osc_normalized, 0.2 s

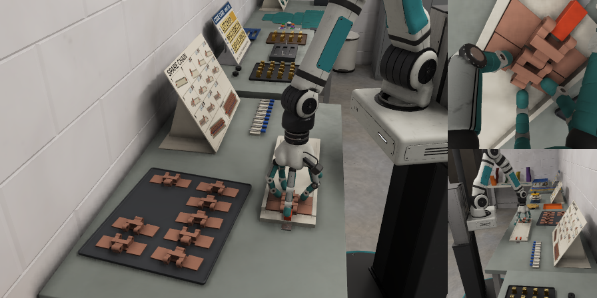R 410 170 32, 3 5 -100, 79 -61 -1, 50, tips 0 -33 147, 106 -34 135, 20 28 147, -18 25 146, -107 -35 135. Base. Camera 682 1087 703, -9 -86 -50, -99 11 -2

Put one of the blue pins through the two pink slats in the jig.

[0.001, -0.001, 0.073, 0.000, 0.000, 0.000, 0.37, 0.000, 0.000, 0.000, 0.013, 0.001, -0.009, 0.000, 0.000, 0.000, 0.000, 0.000, 0.000, -0.009, -0.003, -0.006, 0.000, 0.000, 0.000]
